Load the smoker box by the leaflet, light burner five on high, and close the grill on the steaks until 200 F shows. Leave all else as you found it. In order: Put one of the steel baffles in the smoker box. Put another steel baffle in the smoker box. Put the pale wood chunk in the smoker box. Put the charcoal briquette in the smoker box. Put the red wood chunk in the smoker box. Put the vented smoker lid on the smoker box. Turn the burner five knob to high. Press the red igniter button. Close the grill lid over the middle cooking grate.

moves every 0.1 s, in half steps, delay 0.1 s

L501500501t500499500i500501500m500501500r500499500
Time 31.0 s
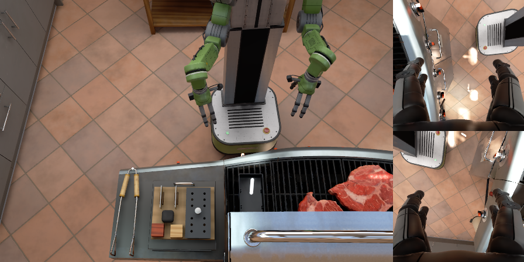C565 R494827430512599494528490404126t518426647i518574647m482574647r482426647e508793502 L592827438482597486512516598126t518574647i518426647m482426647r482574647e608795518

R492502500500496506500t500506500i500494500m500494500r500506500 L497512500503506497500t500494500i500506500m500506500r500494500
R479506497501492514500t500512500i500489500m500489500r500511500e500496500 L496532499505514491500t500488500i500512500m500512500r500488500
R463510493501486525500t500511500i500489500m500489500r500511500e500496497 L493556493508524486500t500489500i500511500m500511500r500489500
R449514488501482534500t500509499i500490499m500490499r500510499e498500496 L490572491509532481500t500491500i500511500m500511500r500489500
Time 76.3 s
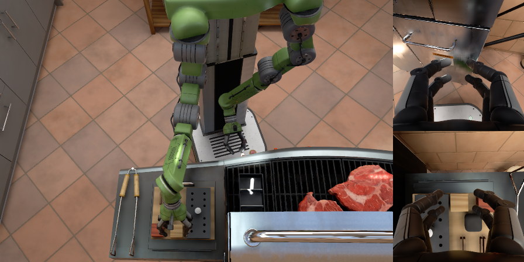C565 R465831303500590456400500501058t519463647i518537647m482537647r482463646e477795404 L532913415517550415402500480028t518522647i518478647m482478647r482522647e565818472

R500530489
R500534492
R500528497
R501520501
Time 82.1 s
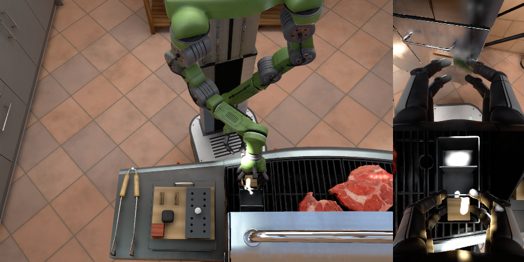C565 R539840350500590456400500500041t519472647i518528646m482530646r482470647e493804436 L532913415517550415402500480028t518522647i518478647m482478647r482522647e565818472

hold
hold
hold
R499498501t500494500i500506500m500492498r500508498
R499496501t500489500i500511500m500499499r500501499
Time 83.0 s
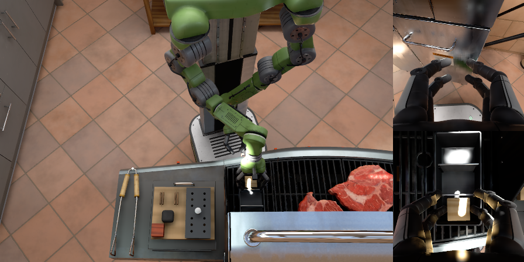C565 R539841350500590456400500500062t519461647i518539646m482532646r482468646e493804436 L532913415517550415402500480028t518522647i518478647m482478647r482522647e565818472

R500496500m500506501r500494501
R500492500m500506501r500495501
R499482501m500506501
R499470501m500506500r500498500
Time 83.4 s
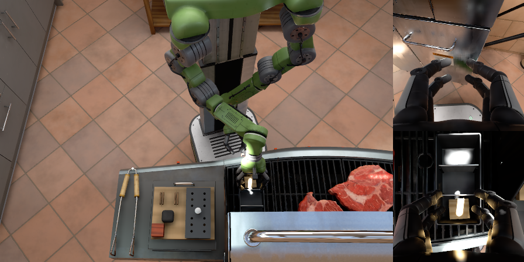C565 R539839350500590456400500500062t519461647i518539646m482537647r482462647e493804435 L532913416517550415402500480028t518522647i518478647m482478647r482522647e565818472

R496450496m500503500
R491434489501500501500m500501500
R480422468504500501500m500499500
R467418450506500500500
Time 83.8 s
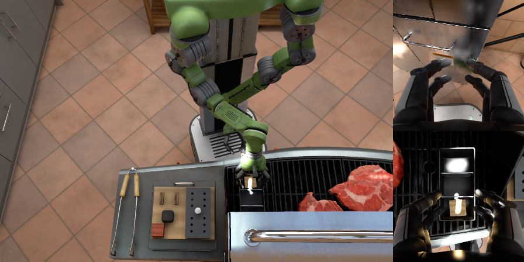C565 R537827347500590457400500500062t519461647i518539646m482540647r482461646e495799431 L532913416517550415402500480028t518522647i518478647m482478647r482522647e565818472

R456418438507500501500
R449422437507500501500
R435430443506500500500
R422442452503502500500e488472454 Le500498500
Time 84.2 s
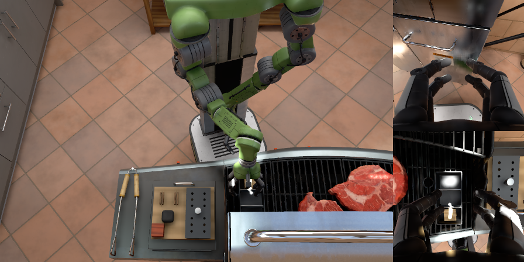C565 R527811334500592462400500500062t519461647i518539646m482540647r482461646e497789420 L532913415517550415402500480028t518522647i518478647m482478647r482522647e565818472

R408460464501502501500
R397478473
R392496482
R390510486
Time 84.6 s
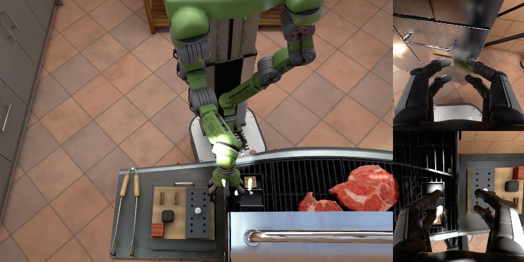C565 R506806327500593463400500500062t519461647i518539646m482539647r482461646e491787416 L532913415517550415402500480028t518522647i518478647m482478647r482522647e564818472

R393522486
R397532484496500502500
R400544484494502500500
R403550484494502500500
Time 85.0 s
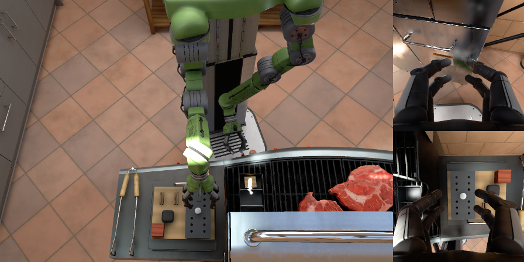C565 R484813324500592461400500501062t519461647i518539646m482539647r482461646e484791416 L532913415517550415402500480028t518522647i518478647m482478647r482522647e564818472

R406554484493502502500
R409554484
R413552485496500502500
R423544486494500500500
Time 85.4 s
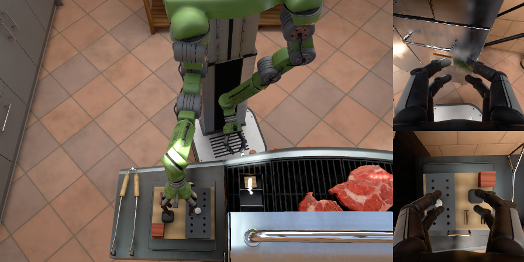C565 R465824320500591459400500501062t519461647i518539646m482539647r482461646e478797416 L532913415517550415402500480028t518522647i518478647m482478647r482522647e564818472

R442534490
R460522493496502502500
R480510498
hold
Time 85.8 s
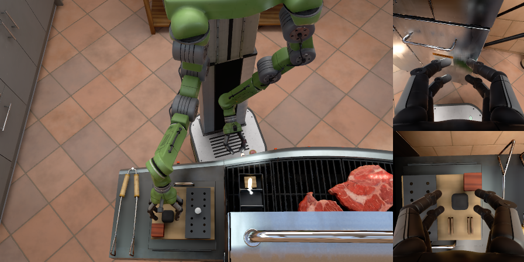C565 R455830318500590457400500501062t519461647i518539646m482539647r482461646e475799415 L532913415517550415402500480028t518522647i518478647m482478647r482522647e564818472

R503498503499500501500
hold
hold
hold
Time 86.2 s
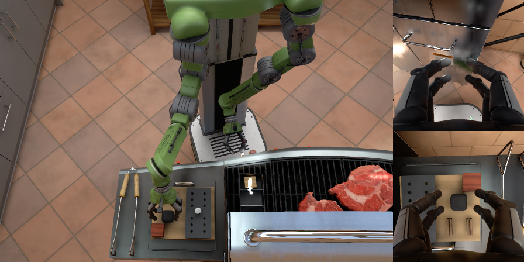C565 R455830318499590456400500501062t519461647i518539646m482539647r482461646e475799416 L532913415517550415402500480028t518522647i518478647m482478647r482522647e564818472

hold
hold
R503496503
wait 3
R501512496
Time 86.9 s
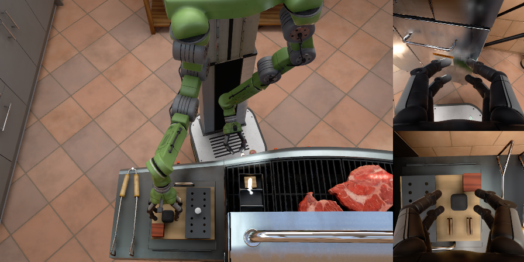C565 R456830318499590456400500501062t519461647i518539646m482539647r482461646e475799416 L532913415517550415402500480028t518522647i518478647m482478647r482522647e564818472

R501524490
R501534490
R501534493
R503530497
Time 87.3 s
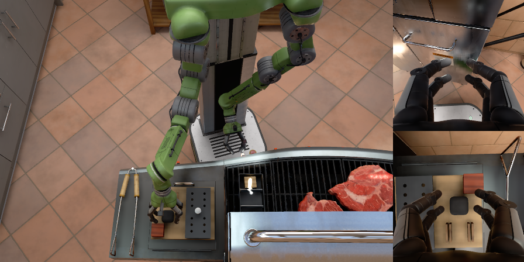C565 R455836316499590457400500501062t519461647i518539646m482539647r482461646e475801415 L532913415517550415402500480028t518522647i518478647m482478647r482522647e564818472

R503520500
R500510503
hold
hold
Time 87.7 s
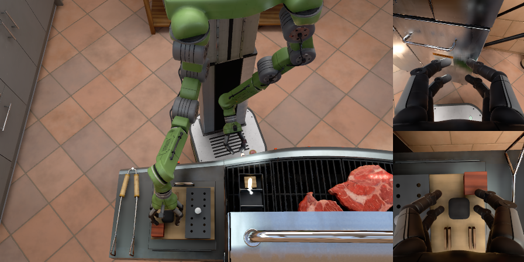C565 R455840316499590456400500501062t519461647i518539646m482539647r482461646e475802415 L532913415517550415402500480028t518522647i518478647m482478647r482522647e564818472

hold
Rt500506500i500494500m500494500r500506500
Rt500511500i500490500m500489500r500510500
Rt500505499i500493499m500493499r500507499
Rt500501500i500499500m500499500r500501500
Rt500502500i500497500m500497500r500503500
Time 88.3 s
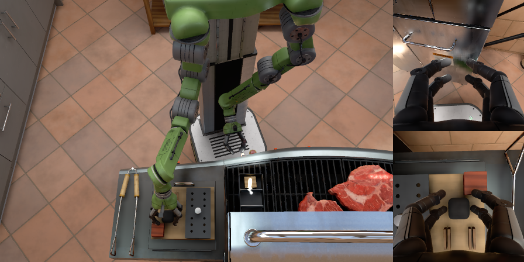C565 R455840315499590456400500501047t519469646i518531646m482532646r482469646e475802415 L532913415517550415402500480028t518522647i518478647m482478647r482522647e564818472

Rt500508499i500491499m500490499r500509499
Rt500514496i500481495m500480495r500519495
Rt500516495i500478493m500475492r500524492
R503488503t500495501i500506502m500499500r500501500
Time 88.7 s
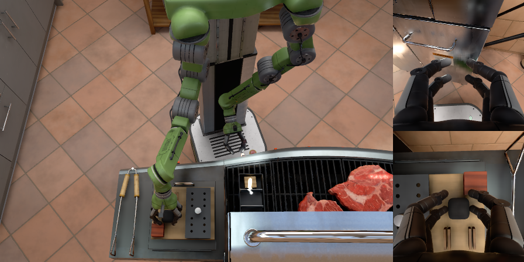C565 R455840316499590456400500501023t519479644i518518643m482529646r482471646e475802415 L532913415517550415402500480028t518522647i518478647m482478647r482522647e564818472

R503474503r500501501
R506454503m500498500
R512434505499500499500t500497501r500503500
R532424510r500504500
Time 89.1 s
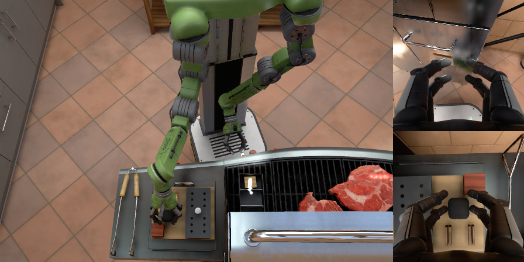C565 R456833315499590456400500502039t519472646i518527647m482530647r482469647e475799414 L532913415517550415402500480028t518522647i518478647m482478647r482522647e564818472

R562428522503500500500m500496500
R586438528506500500500r500505499
R597442530506500500500
R599446529506500500500m500495499r500505499
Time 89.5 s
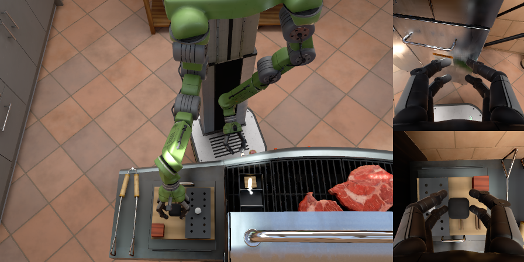C565 R469820319499590457400500502040t519472646i518528647m482531647r482470647e480794416 L532913415517550415402500480028t518522647i518478647m482478647r482522647e564818472

R602448529506500500500r500505499
R602452529506500500500m500494499
R604458528507500498500r500506499
R609468527m500494498
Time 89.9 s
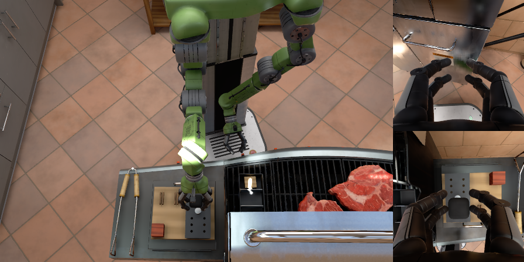C565 R489810325499592460400500502040t519472646i518528647m482531647r482470647e486788417 L532913415517550415402500480028t518522647i518478647m482478647r482522647e564818472

R613478522m500493498r500506498
R613490520
R613500520r500507498
R605520518m500493498
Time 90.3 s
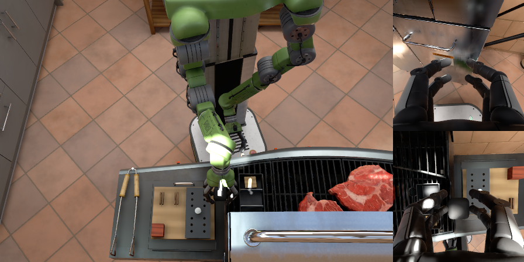C565 R512806329499592462400500502040t519472646i518528647m482530647r482470647e494784418 L532913415517550415402500480028t518522647i518478647m482478647r482522647e564818472

R598544517497498500500m500492499
R584566518494498500500r500508499
R567578519491500498500
R549574518491500498500
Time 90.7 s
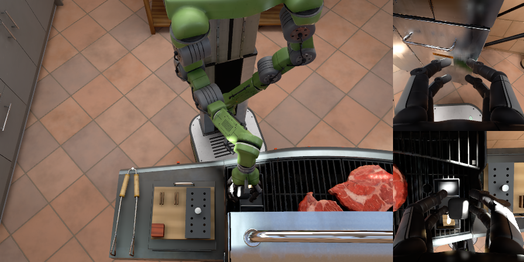C565 R532816332499592460400499502040t519472646i518528647m482530647r482470647e499789420 L532913415517550415402500480028t518522647i518478647m482478647r482522647e564818472

R534562513493500499500r500509498
R523542510m500491498
R514526505497500500500
R509514505r500509498
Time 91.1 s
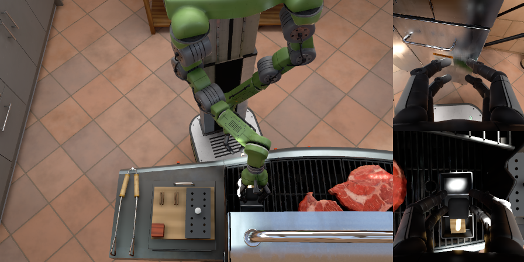C565 R538828334499590457400500502040t519472646i518528647m482530647r482470647e500794423 L532913415517550415402500480028t518522647i518478647m482478647r482522647e564818472

Rr500510498
R500500503m500490498
hold
hold
hold
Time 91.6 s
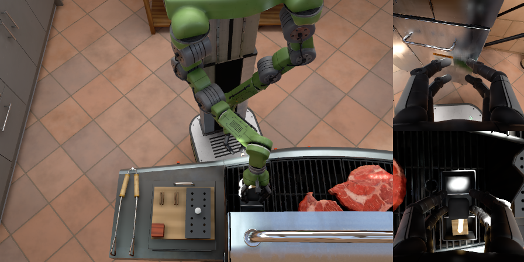C565 R539829334499590456400500502040t519472646i518528647m482530647r482470647e500795423 L532913415517550415402500480028t518522647i518478647m482478647r482522647e564818472

Rm500489497r500511498
hold
hold
Rr500512497
hold
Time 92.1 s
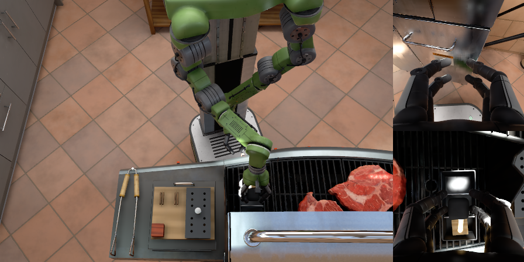C565 R539829334499590456400500502040t519472646i518528647m482530647r482470647e500795423 L532913415517550415402500480028t518522647i518478647m482478647r482522647e564818472

Rm500489497
Rr500512497
hold
Rm500488497r500513497
R497498503
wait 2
Rm500487497
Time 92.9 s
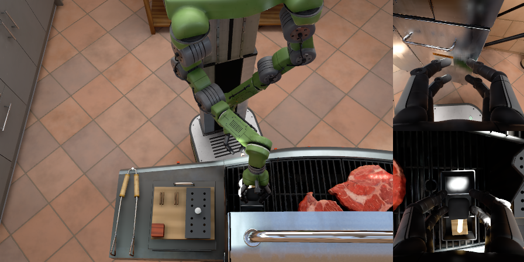C565 R539829334499590456400500502040t519472646i518528647m482530646r482470647e499795424 L532913415517550415402500480028t518522647i518478647m482478647r482522647e564818472

hold
R501502501r500514497
R504512501
R507524498
R506532500m500486497
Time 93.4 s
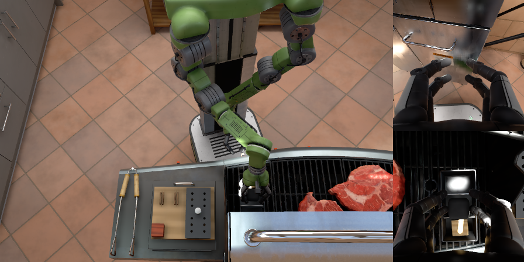C565 R540832333499590456400500502040t519472646i518528647m482530646r482471647e500795423 L532913415517550415402500480028t518522647i518478647m482478647r482522647e564818472

R503534500
R500534503
R500528503r500515497
R499522504m500485497
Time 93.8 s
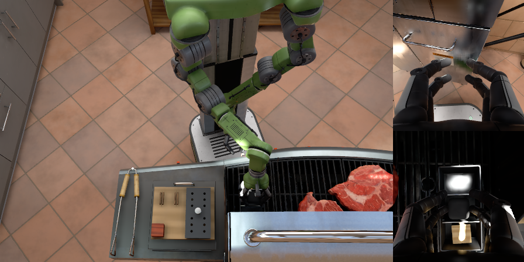C565 R540839333499590456400500502040t519472646i518528647m482530646r482471647e499798424 L532913415517550415402500480028t518522647i518478647m482478647r482522647e564818472

R500516503499498499500
hold
Rr500515496
R500502503m500484497
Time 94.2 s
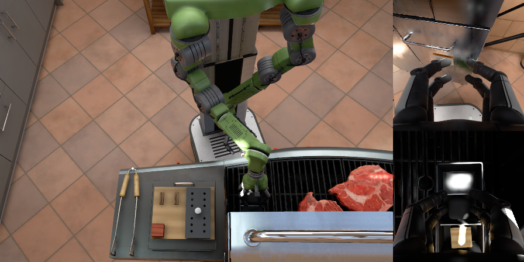C565 R540841333500590456400500501040t519472646i518528647m482530647r482471647e499799425 L532913416517550415402500480028t518522647i518478647m482478647r482522647e564818472

hold
hold
Rt500497500i500503500m500486497r500511497
R501498501t500491500i500509500m500492497r500505498
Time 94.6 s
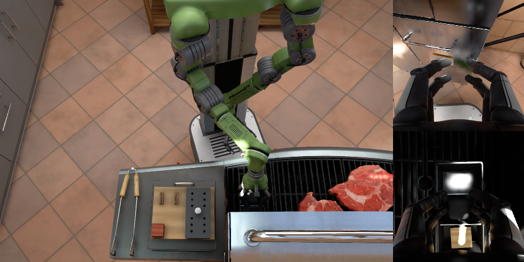C565 R540841333500590456400500501042t519471646i518529647m482531647r482472647e499799425 L532913415517550415402500480028t518522647i518478647m482478647r482522647e564818472

Rt500490500i500510500m500495498r500501498
R501496501i500508500m500497498r500499498
Rm500498498r500497499
R501494501m500500499r500496500
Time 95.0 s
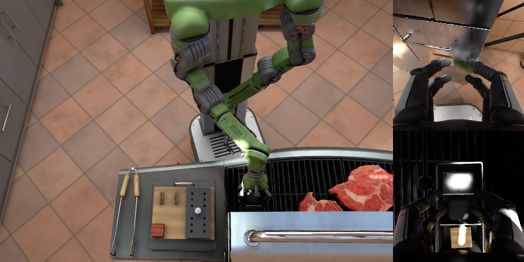C565 R540841333500590456400500501061t519462646i518538647m482531646r482470645e499799425 L532913415517550415402500480028t518522647i518478647m482478647r482522647e564818472

Rm500501500r500495501
R500492503m500503500r500494501
R500484503m500506501r500493501
R499470501m500506501r500493501
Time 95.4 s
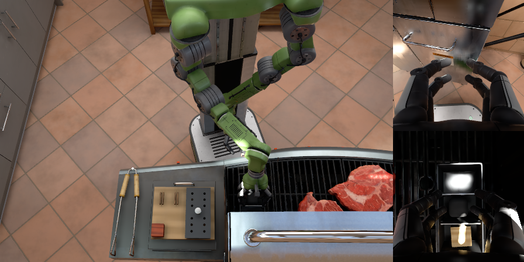C565 R540839333500590456400500501062t519461646i518539647m482534646r482464646e499798424 L532913415517550415402500480028t518522647i518478647m482478647r482522647e564818472

R497452500m500505501
R490434499
R474418495504500501500r500500501
R459410492508502500500r500501500e500466473
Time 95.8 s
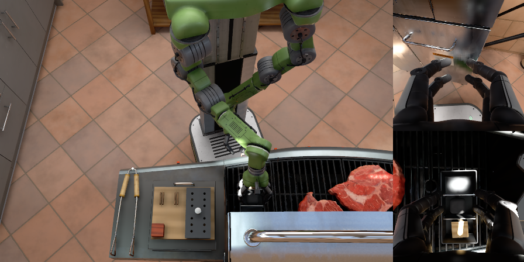C565 R538827333500590456400500501062t519461646i518539647m482538647r482460647e499793423 L532913415517550415402500480028t518522647i518478647m482478647r482522647e564818472

R446408488508502500500r500501500e499470466
R436414487510500501500e493474466
R420430486e483478471
R407446485504500501500e476488475
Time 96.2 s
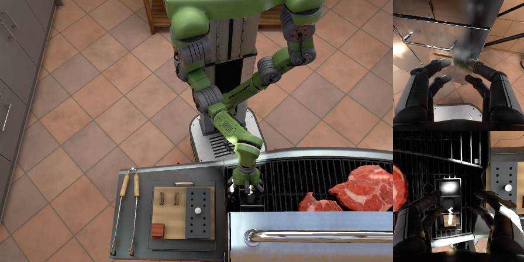C565 R525810330500592462400500501062t519461646i518539647m482539647r482461647e497788417 L532913415517550415402500480028t518522647i518478647m482478647r482522647e565818472

R398468487e468500484
R395486487e464504492
R395502484e466510493 Le500498500
R397512481
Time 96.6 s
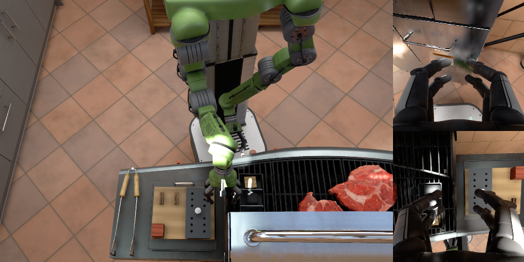C565 R503807327500593462400500501062t519461646i518539647m482539647r482461647e490789415 L532913416517550415402500481028t518522647i518478647m482478647r482522647e565818472

R400522476
R403528470497502500500
R405534467496500502500
R408540464496500502500
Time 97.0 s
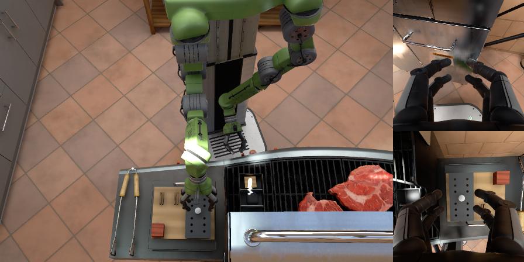C565 R483813321500592462400501501062t519461646i518539647m482539647r482461647e483792412 L532913415517550415402500480028t518522647i518478647m482478647r482522647e565818472

R411542464493500502500
R411544464
R411542464
R412540462494500500500
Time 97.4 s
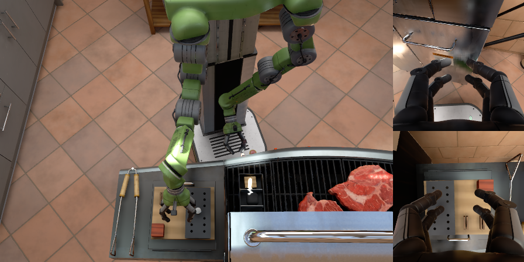C565 R464822313500592460400500501062t519461646i518539647m482539647r482461647e476795408 L532913415517550415402500480028t518522647i518478647m482478647r482522647e565818472

R418540465493500502500
R427536470
R444526478496502502500
R463516485
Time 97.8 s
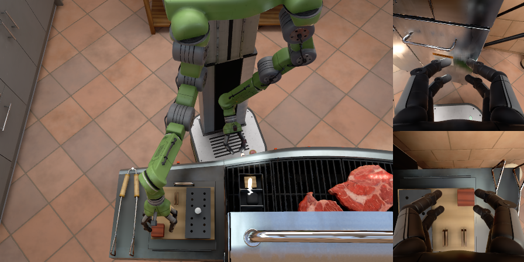C565 R448829306500591458400501501062t519461646i518539647m482539647r482461647e470796403 L532913415517550415402500480028t518522647i518478647m482478647r482522647e565818472

R484508494
hold
hold
hold
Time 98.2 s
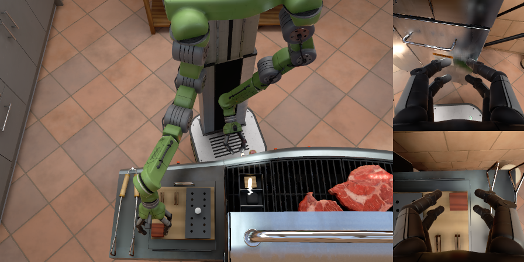C565 R446830305499590457400500502062t519461646i518539647m482539647r482461647e469796403 L532913415517550415402500480028t518522647i518478647m482478647r482522647e565818472

R501498501
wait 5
R503496503
hold
hold
hold
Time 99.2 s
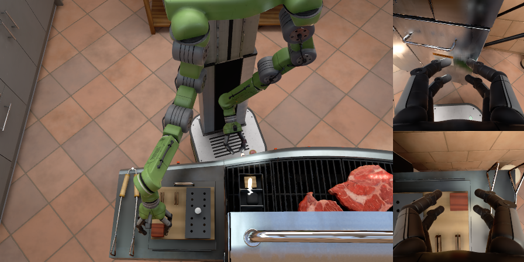C565 R446830305499590457400500502062t519461646i518539647m482539647r482461647e469796403 L532913415517550415402500480028t518522647i518478647m482478647r482522647e565818472

R503510494
R502522489497498500500
R501532487
R500532492
R501528496
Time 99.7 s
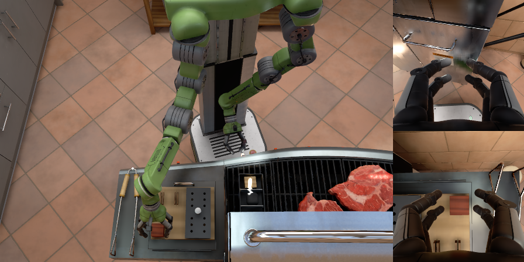C565 R446835302500590456400500501062t519461646i518539647m482539647r482461647e469797402 L532913415517550415402500480028t518522647i518478647m482478647r482522647e565818472

R503518500
R502508504
R502502504
hold
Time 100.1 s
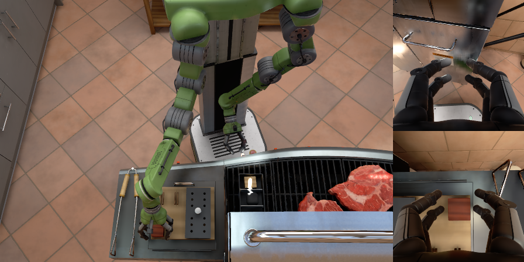C565 R446839302500590456400500501062t519461646i518539647m482539647r482461647e469798402 L532913415517550415402500480028t518522647i518478647m482478647r482522647e565818472

hold
Rt500505500i500494500m500494500r500506500
Rt500510500i500490500m500490500r500510500
Rt500505500i500493499m500493499r500507499
Rt500501500i500499500m500499500r500501500
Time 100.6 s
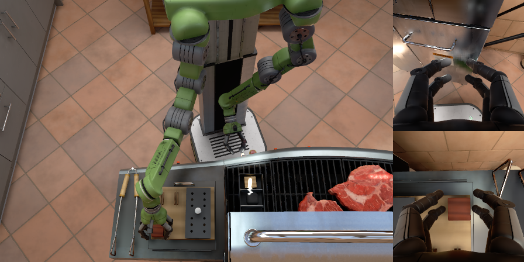C565 R446839302500590456400500501048t519468646i518532647m482532647r482468647e469798402 L532913415517550415402500480028t518522647i518478647m482478647r482522647e565818472

Rt500501500i500499500m500499500r500501500
Rt500508499i500490498m500489498r500511498
Rt500515497i500480495m500479495r500521495
Rt500517495i500476493m500474492r500526492
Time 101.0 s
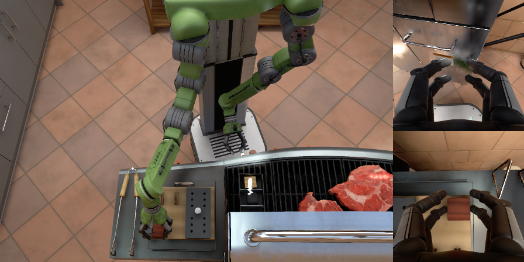C565 R446839302500590456400500501030t519476645i518522644m482530646r482470646e469799402 L532913415517550415402500480028t518522647i518478647m482478647r482522647e565818472

R501490501t500495501i500507502m500499500r500501500
R501476501t500489503
R504456504i500515504
R507436507m500497500r500503500
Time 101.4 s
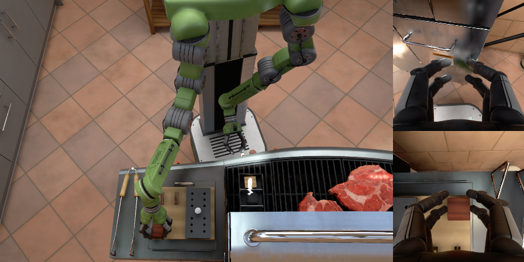C565 R446835302500590456400500501039t519472646i518527646m482531647r482469647e469797402 L532913415517550415402500480028t518522647i518478647m482478647r482522647e565818472

R529430516501500501500
R558436529504502501500m500496500r500504500
R581448542e533496520 Le500498500
R592454547504500498500m500495499e538498527
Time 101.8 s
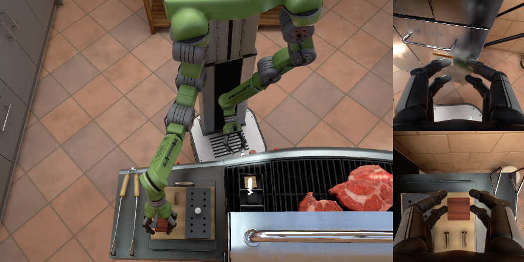C565 R456823307499590457400499502041t519472646i518528646m482531647r482470647e473794404 L532913415517550415402500480028t518522647i518478647m482478647r482522647e565818472

R594458549506500500500r500505499e536494525
R594460549506500500500m500495499e535490524
R592462547506500500500m500495499e533490523
R594462549m500494499r500506499
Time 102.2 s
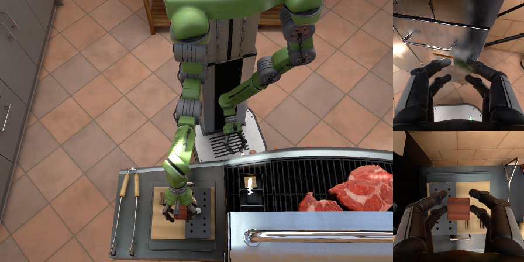C565 R475814316498591459400499502041t519472646i518528646m482530647r482470647e481793410 L532913415517550415402500480028t518522647i518478647m482478647r482522647e564817472

R597464546507500498500
R599466543
R601472538m500493498r500507498
R605480534
